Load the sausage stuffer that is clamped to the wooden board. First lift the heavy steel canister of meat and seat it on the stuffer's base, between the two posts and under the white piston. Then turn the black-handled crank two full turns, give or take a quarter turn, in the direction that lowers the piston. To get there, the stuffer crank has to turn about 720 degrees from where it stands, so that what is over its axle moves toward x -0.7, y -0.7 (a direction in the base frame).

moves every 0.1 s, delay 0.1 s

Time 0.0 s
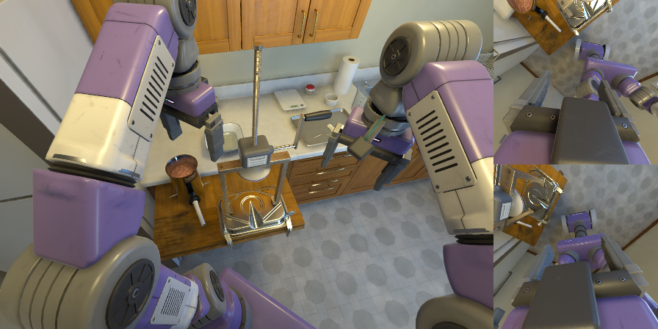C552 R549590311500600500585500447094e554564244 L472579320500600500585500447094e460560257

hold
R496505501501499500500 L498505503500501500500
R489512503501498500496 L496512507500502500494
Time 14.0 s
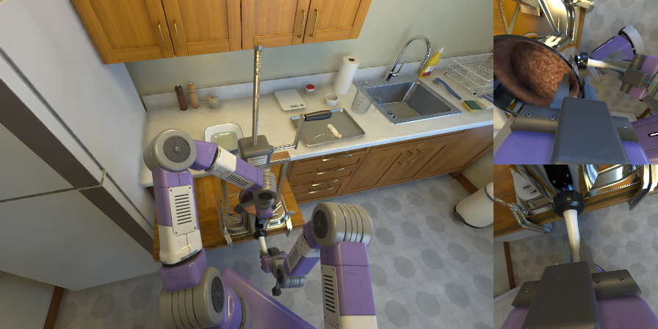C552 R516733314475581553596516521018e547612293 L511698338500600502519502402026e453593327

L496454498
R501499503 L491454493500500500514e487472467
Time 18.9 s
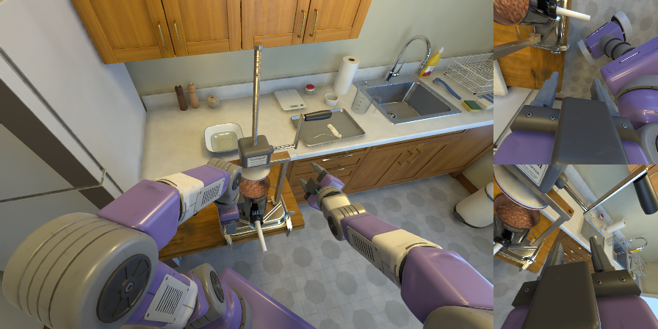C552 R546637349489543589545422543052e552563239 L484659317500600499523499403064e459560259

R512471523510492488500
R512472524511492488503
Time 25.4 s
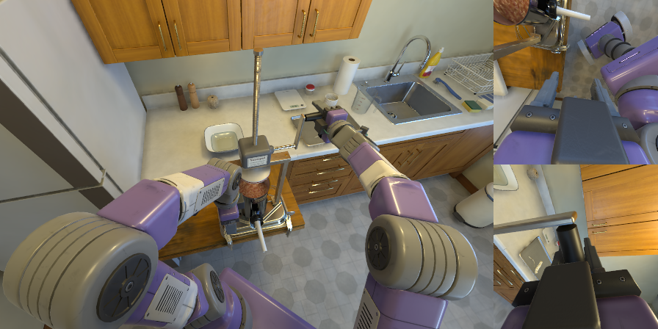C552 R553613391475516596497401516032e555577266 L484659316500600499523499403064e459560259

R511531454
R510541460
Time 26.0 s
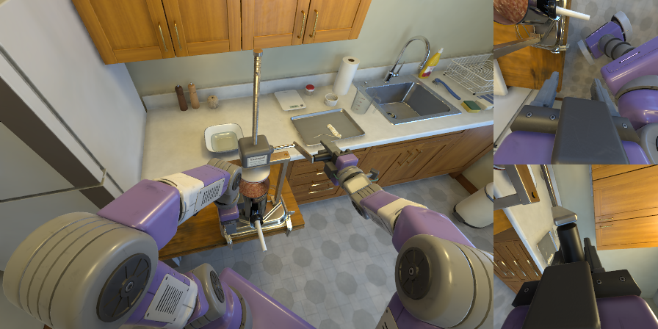C551 R559633368475516595496401516031e558573260 L484659317500600500523500403064e459560260

R499557508
R497556516
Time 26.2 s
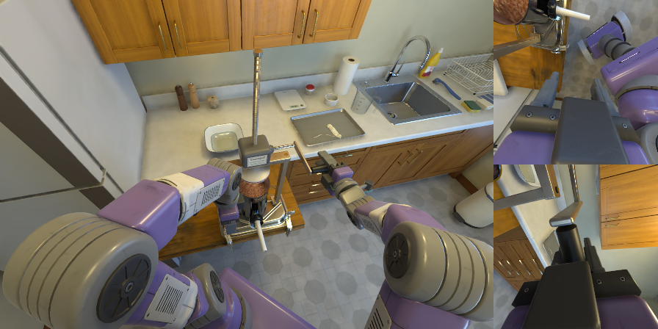C552 R559645367475516595497401516032e558577266 L484659317500600500523500403064e459560260

R495549525
R493544532
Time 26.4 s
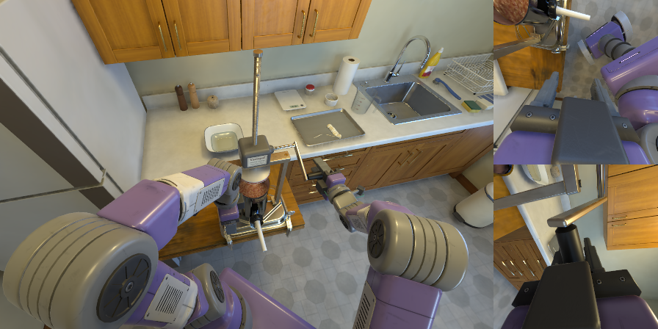C552 R558656370475517595496401516032e557585274 L484659317500600500523500403064e459560260

R491535539
R490527544
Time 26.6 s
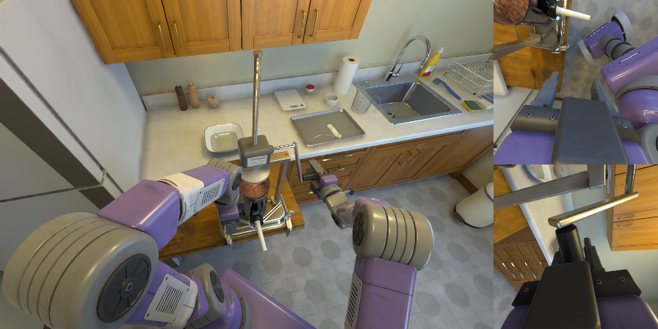C552 R557665377475517595496401516032e556593282 L484659317500600500523500403064e459560260

R489517547
R489507550
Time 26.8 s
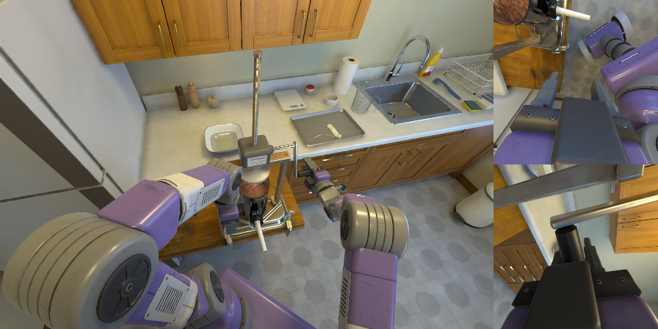C552 R555671386475516595496401516032e555602287 L484659317500600500523500403064e459560260

R489496550
R489485549
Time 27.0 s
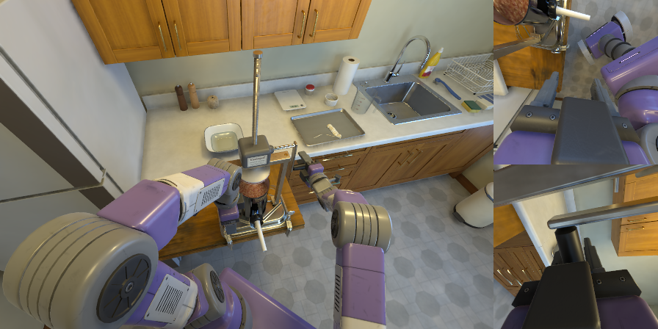C552 R552673397475517595496401517032e553609291 L484659317500600500523500403064e459560260

R490473546
R491461541
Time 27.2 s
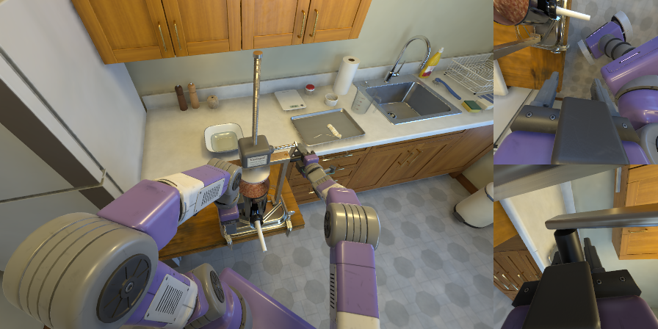C552 R550672407475517595496401517032e552615293 L484659316500600500523499403064e459560259

R493450532
R495441522
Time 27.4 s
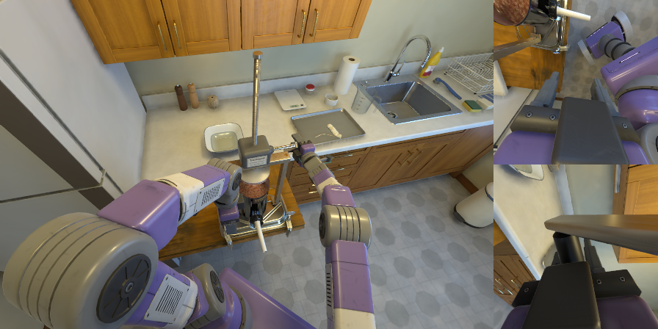C552 R547666416475517595496401517032e551621294 L484659316500600499523499403064e459560258

R498436511
R500436500
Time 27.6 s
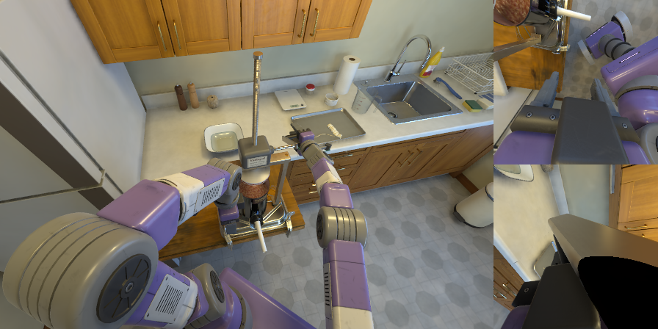C552 R546656422475517595497401517032e551624294 L484660316500600499523499403064e459560258

R503438490
R505441483
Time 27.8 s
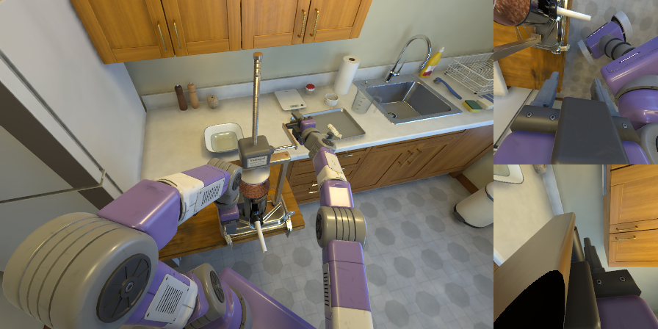C552 R546644424475517595497401517032e550621294 L484660316500600499523499403064e459560258

R507448474
R508453467
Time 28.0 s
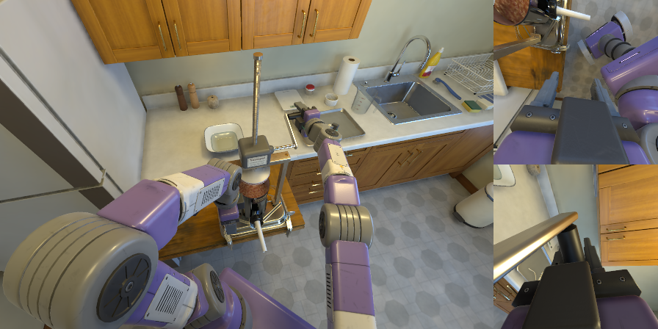C552 R546632422475516596497401516032e550613293 L484659316500600499523499403064e459560259

R510461460e501442466
R511468455
